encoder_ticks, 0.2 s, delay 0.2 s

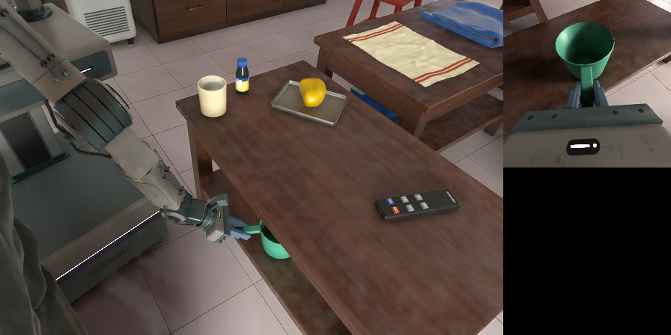R joints -7 109 20 76 -33 -43 156, 518 305 234, 49 61 -63, 78 -63 0, 22. Torso joints 311. Camera 912 -100 1073, -48 51 -72, 71 70 3
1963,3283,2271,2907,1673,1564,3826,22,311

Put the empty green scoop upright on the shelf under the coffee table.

1957,3285,2270,2898,1681,1578,3826,61,311
